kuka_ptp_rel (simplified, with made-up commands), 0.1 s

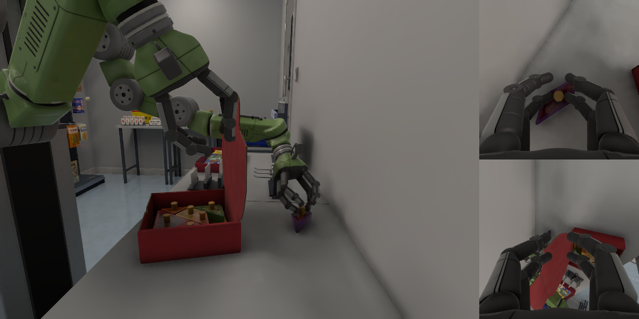R joints 16 -12 79 67 94 -151 -141, 541 -210 1029, 37 38 -85, -80 -33 -50, 24, tips 18 -20 146, 18 20 147, -18 20 147, -18 -20 146. L joints 4 21 40 24 71 -82 35, 695 70 820, 35 -67 -65, -88 -47 0, 17, tips 18 16 146, 18 -17 146, -18 -17 146, -18 17 146. Torso joints 668. Base. Camera 654 -579 1083, -19 96 -23, 98 20 1

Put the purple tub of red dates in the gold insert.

L: GRIP(10.2)
L: SET_thumb({thumb_x 0.0, thumb_y -1.2, thumb_z 0.0})
L: SET_index({index_x 0.0, index_y 1.2, index_z 0.0})
L: SET_middle({middle_x 0.0, middle_y 1.1, middle_z 0.0})
L: SET_ring({ring_x 0.0, ring_y -1.2, ring_z 0.0})
